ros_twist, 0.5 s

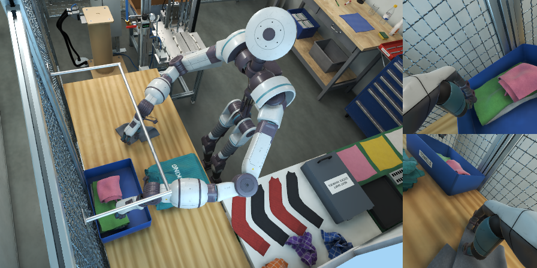R 689 -91 27, 2 1 -100, 92 38 3, 38, tips 21 28 153, 30 87 155, 6 87 154. L 869 399 159, 9 0 -100, -100 2 -9, 0, tips 19 -57 149, 34 -60 153, 5 -63 154. Base. Camera 949 876 1669, -36 -44 -82, -90 39 19

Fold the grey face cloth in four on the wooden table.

right_twist: {linear: {x: -0.001, y: -0.002, z: -0.011}, angular: {x: 0.00, y: 0.00, z: 0.00}}
right_gripper: {position: 0.038}
right_thumb: {thumb_x: 0.000, thumb_y: 0.000, thumb_z: 0.000}
right_index: {index_x: 0.000, index_y: 0.000, index_z: 0.000}
right_middle: {middle_x: 0.000, middle_y: 0.000, middle_z: 0.000}
left_twist: {linear: {x: 0.000, y: 0.000, z: 0.000}, angular: {x: 0.00, y: 0.00, z: 0.00}}
left_gripper: {position: 0.000}
left_thumb: {thumb_x: -0.004, thumb_y: 0.032, thumb_z: 0.012}
left_index: {index_x: 0.002, index_y: -0.021, index_z: 0.009}
left_middle: {middle_x: -0.001, middle_y: -0.013, middle_z: 0.007}
cmd_vel: {linear: {x: 0.000, y: 0.000}, angular: {z: 0.000}}
